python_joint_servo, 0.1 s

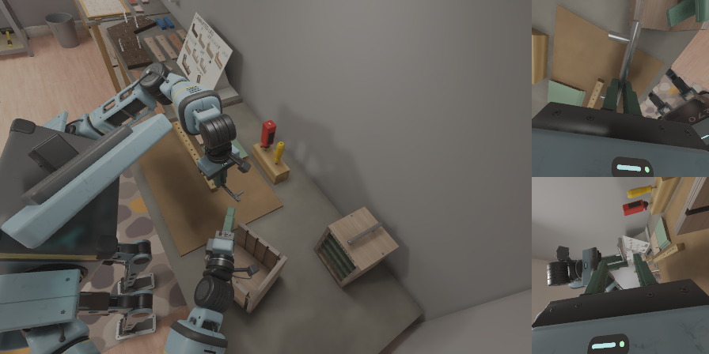R joints 102 64 -63 125 130 -16 48, 504 -106 261, 36 93 -1, 0 -1 -100, 45. L joints 155 13 -94 82 120 -96 10, 494 17 264, 0 -1 -100, -87 -49 0, 11. Torso joints 298. Base. Camera 431 -471 944, 24 56 -79, 96 -26 11
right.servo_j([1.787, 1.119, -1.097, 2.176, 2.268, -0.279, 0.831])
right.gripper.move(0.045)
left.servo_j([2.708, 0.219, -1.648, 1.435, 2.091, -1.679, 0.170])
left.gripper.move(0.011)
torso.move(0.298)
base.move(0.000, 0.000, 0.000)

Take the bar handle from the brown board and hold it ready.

right.servo_j([1.806, 1.098, -1.119, 2.166, 2.250, -0.271, 0.847])
left.gripper.move(0.000)
